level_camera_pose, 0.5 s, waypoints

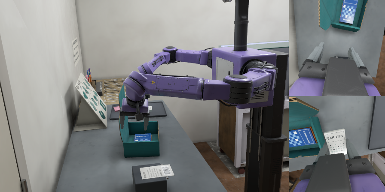R -27 499 1455, -8 100 1, -2 -1 100, 56. L -66 420 1023, -12 90 41, 99 13 1, 80. Base. Camera 624, -2 28 96, 100 6 0
R493625614492600501498499600056 L484605506488590541599513501080 B500500500

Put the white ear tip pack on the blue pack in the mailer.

R490629578492600501502499600046
